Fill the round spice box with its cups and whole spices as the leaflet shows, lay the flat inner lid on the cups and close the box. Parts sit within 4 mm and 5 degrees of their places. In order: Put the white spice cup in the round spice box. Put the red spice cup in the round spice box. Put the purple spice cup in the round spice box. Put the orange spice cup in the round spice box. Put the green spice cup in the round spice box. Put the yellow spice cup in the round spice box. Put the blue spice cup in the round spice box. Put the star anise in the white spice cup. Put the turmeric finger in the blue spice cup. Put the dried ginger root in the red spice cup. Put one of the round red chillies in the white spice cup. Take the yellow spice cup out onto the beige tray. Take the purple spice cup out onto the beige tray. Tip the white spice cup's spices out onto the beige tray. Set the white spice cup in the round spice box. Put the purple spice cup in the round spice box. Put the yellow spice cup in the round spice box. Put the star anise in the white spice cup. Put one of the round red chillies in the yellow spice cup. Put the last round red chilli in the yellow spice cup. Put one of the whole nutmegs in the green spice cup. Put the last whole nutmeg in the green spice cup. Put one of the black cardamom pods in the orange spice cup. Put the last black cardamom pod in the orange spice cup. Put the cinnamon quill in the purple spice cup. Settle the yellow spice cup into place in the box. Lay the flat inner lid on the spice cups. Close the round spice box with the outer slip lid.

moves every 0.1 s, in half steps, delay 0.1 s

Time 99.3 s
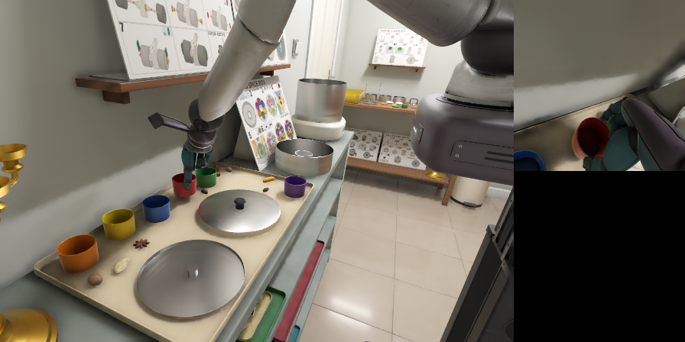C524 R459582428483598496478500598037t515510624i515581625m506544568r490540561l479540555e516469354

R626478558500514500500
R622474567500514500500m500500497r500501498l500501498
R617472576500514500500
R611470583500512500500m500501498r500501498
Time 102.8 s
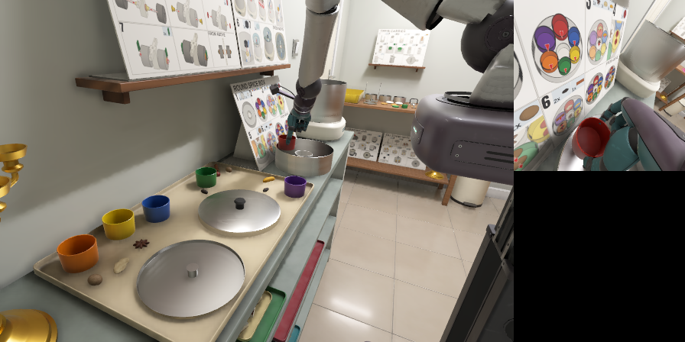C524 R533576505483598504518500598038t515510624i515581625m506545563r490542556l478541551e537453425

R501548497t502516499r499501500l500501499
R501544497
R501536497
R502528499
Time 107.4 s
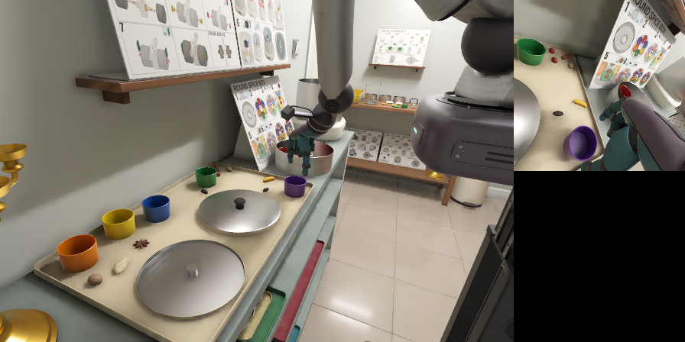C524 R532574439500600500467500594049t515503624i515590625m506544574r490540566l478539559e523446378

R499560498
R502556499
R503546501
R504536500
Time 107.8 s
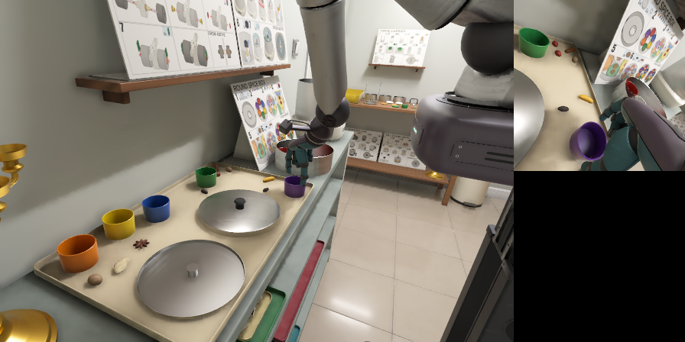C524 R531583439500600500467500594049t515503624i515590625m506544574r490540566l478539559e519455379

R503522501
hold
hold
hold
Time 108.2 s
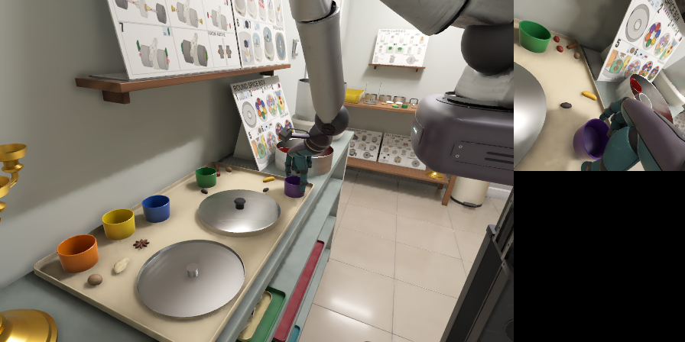C524 R532587439500600500467500594049t515503624i515590625m506544574r490540566l478539559e516460380

Rt500506500i500494500
Rt500512500i500488500
Rt500512500i500488500
R503500501t500502500i500498500
Rt501506500i501494500m500500498r500501498l501501499
Rt501512499i501488499m500500497r500500497l501501497
R503496501t501514499i501486499m500500497
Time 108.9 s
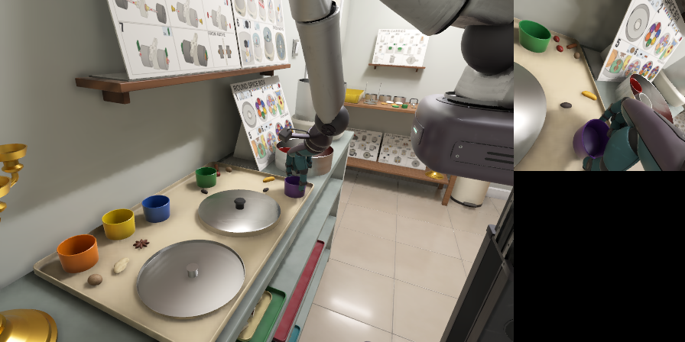C524 R532587439500600500467500594039t515510624i515583625m506544574r490540566l478539559e516460380

R503480505500498500500t500515499i501485499m500500497r500500497
R502462514500496500500t500515499i501484499m500500497r500500497l501500498
R500444544500490500500m500500497l501500498e529440539
R499434573500482500500m500500497r500500497l500500498e543430573
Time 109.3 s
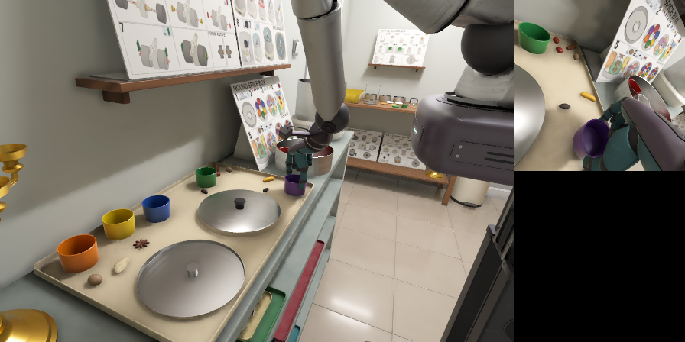C524 R532585440500600500466500594037t515511625i515582626m506544570r490540562l479540556e518457381

R496430601500476500500i502485498m500500497l500500498e559424603
R499430617498472501500e573422620
R502436627499468503500t501516498m500500497r500501497l500501498
R506442632501466502500
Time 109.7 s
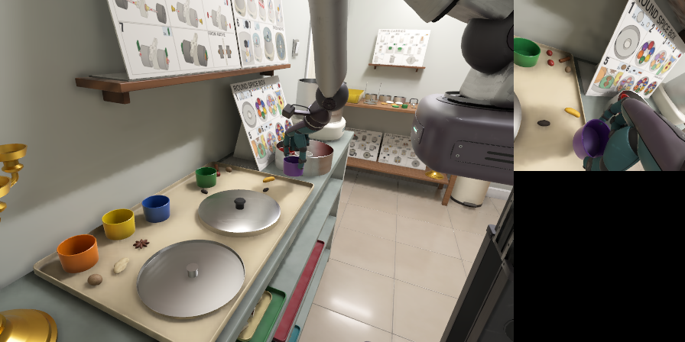C524 R531574453501600500455500589037t515510625i515582626m506544566r490540559l479540553e526445394

R508460637501464502500
R512478635500464500500m500501498r500501499l500501499
R513496622500468500500e568510608
R511504596500474500500
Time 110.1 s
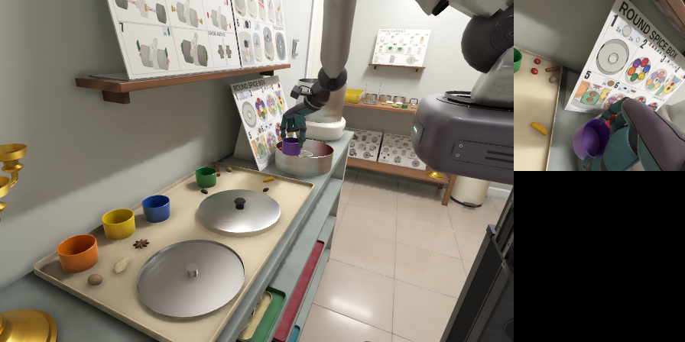C524 R531567475500600500439500579037t515511624i515582625m506544564r490541557l478541552e541438416

R507506558t502515499r500501499
hold
R503500507
hold
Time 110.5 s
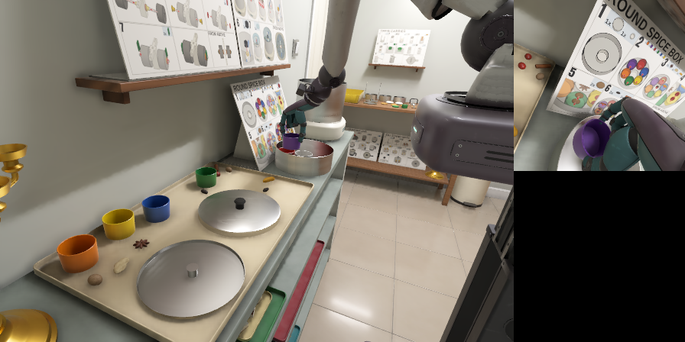C524 R533568488500600499430501572038t515510624i515582625m506545563r490542556l478541551e547441426

hold
hold
R499516498
R499536498
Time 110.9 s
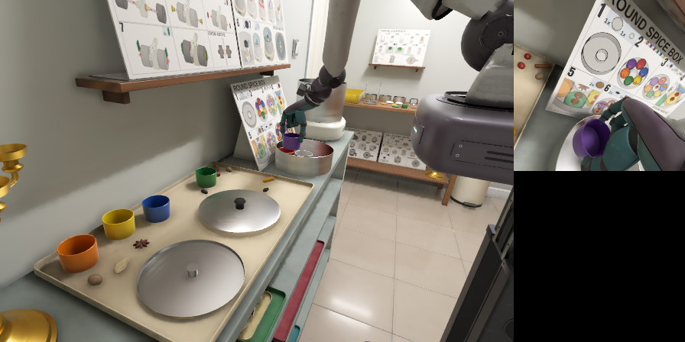C524 R533568488500600500430500572038t516510624i516582625m506545563r490542556l478541551e547441426

R499552498
R500558500503498501500
R500556500
R502552499
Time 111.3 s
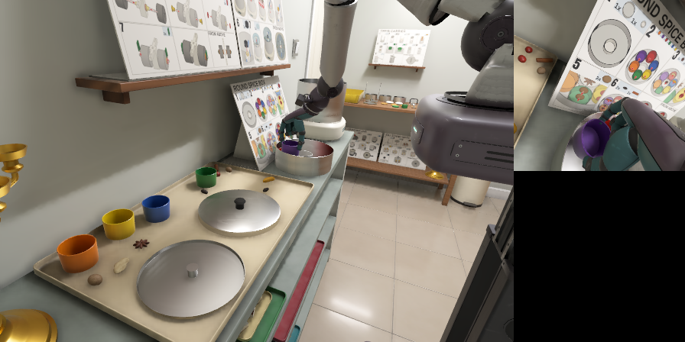C524 R533576488500600500430500571038t516510624i516582625m506545563r490542556l478541551e544447429

R502548499500500500500
R502542499
R502536499
R502528499
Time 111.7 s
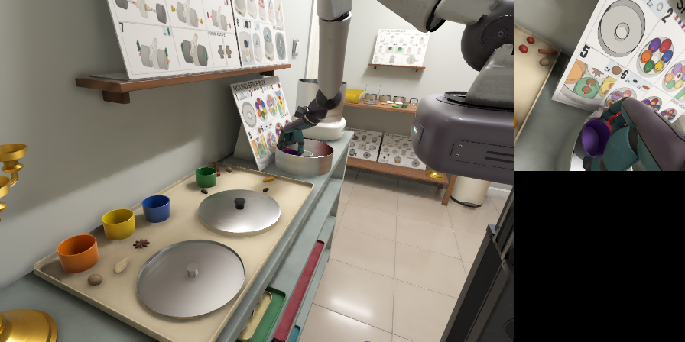C524 R533584489500600500430500571038t516510624i516582625m506545563r490542556l478541551e541455432

hold
hold
hold
R501500497
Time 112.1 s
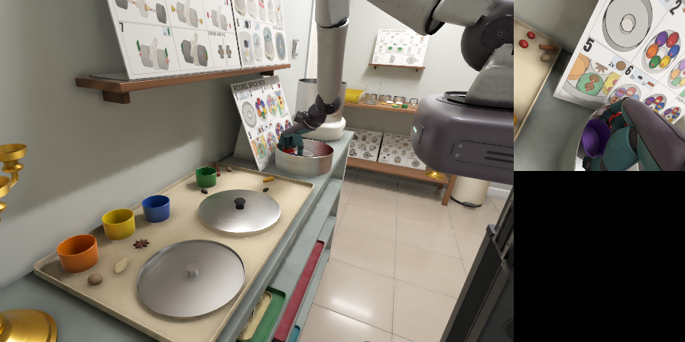C524 R533587489500600500430500571038t516510624i516582625m506545563r490542556l478541551e541458433

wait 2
Rt500508500i500493500
Rt501500500i500500501
Rt500498500i500502500
Rt500496500i500504500
Rt500493500i500507499m500499503r500499502l500499501
Ri500507500m500499507r500497503l500499504
Rt500497500i500504500m500499509r500499506l500499503
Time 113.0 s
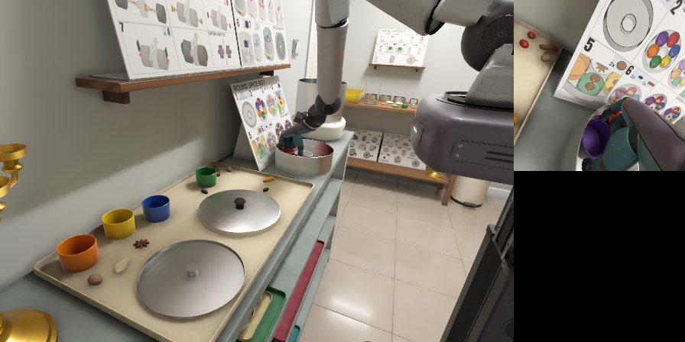C524 R533587488500600500430500571044t515506625i515587626m506545563r490542556l478541551e540458433

Rr500499504l501499505
R502486499m500500505r500500503
R502462499r500500502l500500503
R496432491r500500502l500500502e512442474
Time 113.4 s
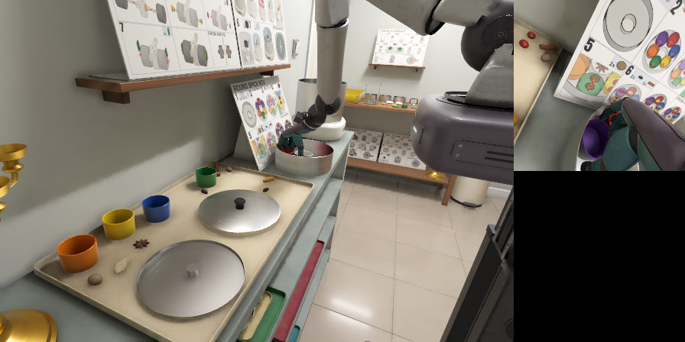C524 R533587488500600500430500571049t515503624i515591626m506543572r490540562l479540557e540458433

R485406478500498500500m500500501r500500502e517418457
R466406454498494501500r500500502
R441428426499488503500r500500502l501500501
R424458403497484503500
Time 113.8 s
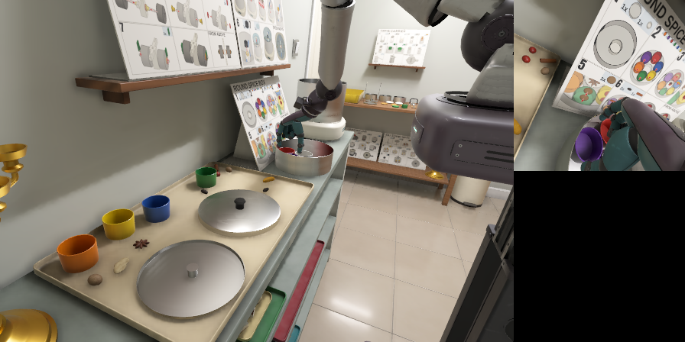C524 R530574486500600500429500570049t515503624i515591626m506543574r490540564l478540558e543446427

R414482390496482502500l500499501
R412496386496484502500e464486431
R411506385496484502500e458496429
R411508385495484504500e458502429
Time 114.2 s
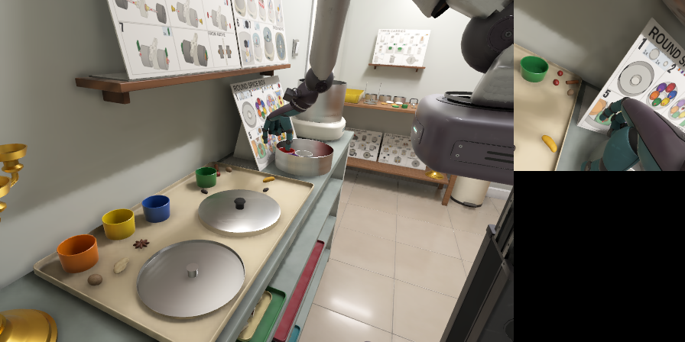C524 R517570470499600499423500564049t515503624i515591626m506543574r490540566l478539560e540440416

R411510385495482504500
R410510387496482502500
R410510387496482502500
R409508385496482502500
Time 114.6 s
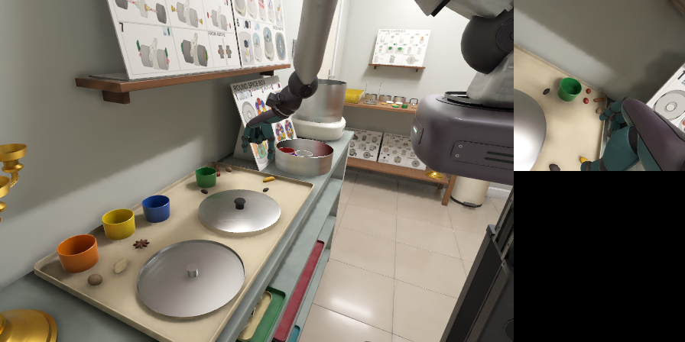C524 R502571451497600496417500556049t515503624i515591626m506543574r490540566l478539560e533440404

R410506387495482504500
R409504385495482503500e476508434
R410504387496484502500e477510436
R410504387496484502500e480510439
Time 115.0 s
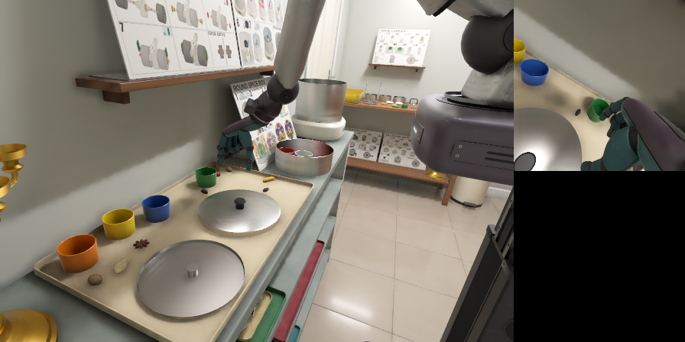C524 R486572433497600494412500547049t515503624i515591626m506543574r490540566l478539560e529441394

R410502387496482502500e484512446
R410502387495482504500e485514454
R410502387495482503500e485516458
R410504387495482503500e484520466
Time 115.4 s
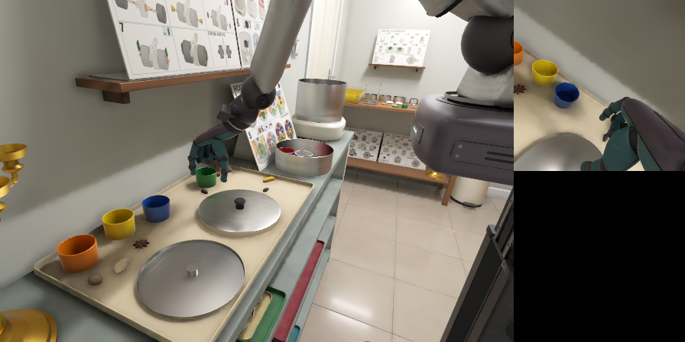C524 R471573414497600491408500538049t515503624i515591626m506543574r490540566l478539560e526442384

R410504387496482502500e482524471
R411504389496482502500e482528480
R411506389495482503500
R411506389495482503500
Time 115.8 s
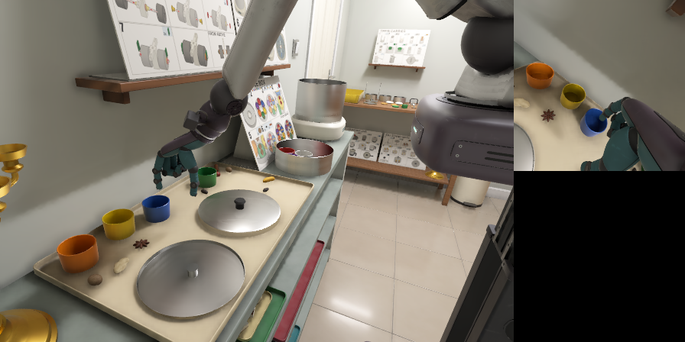C524 R456574395497599488404500529049t515503624i515591626m506543574r490540566l478539560e523446379

R409506390495482503500
R409506390496482502500
R409508390496482502500
R416508400495484503500
